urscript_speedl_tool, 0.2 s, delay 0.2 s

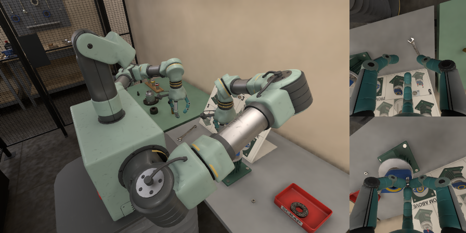R 158 576 663, 0 100 0, 44 0 90, 8, tips 0 -12 132, 10 6 132, -10 6 132. L -35 558 848, 0 100 -1, -74 1 67, 44, tips 0 30 147, 26 -15 146, -26 -15 146. Base. Camera 758, -6 57 82, 99 10 0

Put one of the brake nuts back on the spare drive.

speedl(in_tool([0.000, 0.000, 0.000, 0.00, 0.00, 0.00]), a=5) # right
rq_move(255) # right
set_thumb([0.000, 0.000, 0.000]) # right
set_index([0.000, 0.000, 0.000]) # right
set_middle([0.000, 0.000, 0.000]) # right
speedl(in_tool([0.000, 0.000, 0.000, 0.00, 0.00, 0.00]), a=5) # left
rq_move(175) # left
set_thumb([0.000, 0.000, 0.000]) # left
set_index([0.000, 0.000, 0.000]) # left
set_middle([0.000, 0.000, 0.000]) # left
set_base([0.000, 0.000, 0.00])
